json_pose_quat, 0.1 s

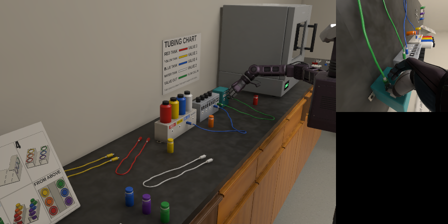R 624 -305 63, 64 -13 -75, 0 98 -17, 15, tips 13 28 103, 19 55 105, 5 55 104, -8 34 55, -18 33 50. Base. Camera -95 1460 653, 52 -78 -35, -83 -56 1
{"arm": {"position": [0.624, -0.305, 0.063], "rotation": [0.340, -0.030, 0.936, -0.082], "gripper": 0.015, "thumb": [0.013, 0.028, 0.103], "index": [0.019, 0.055, 0.105], "middle": [0.005, 0.055, 0.104], "ring": [-0.008, 0.034, 0.055], "little": [-0.018, 0.033, 0.050]}, "base": [0.000, 0.000, 0.000]}

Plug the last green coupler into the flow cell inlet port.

{"arm": {"position": [0.626, -0.305, 0.055], "rotation": [0.341, -0.030, 0.936, -0.082], "gripper": 0.024, "thumb": [0.013, 0.021, 0.105], "index": [0.020, 0.058, 0.105], "middle": [0.005, 0.058, 0.105], "ring": [-0.009, 0.034, 0.056]}}
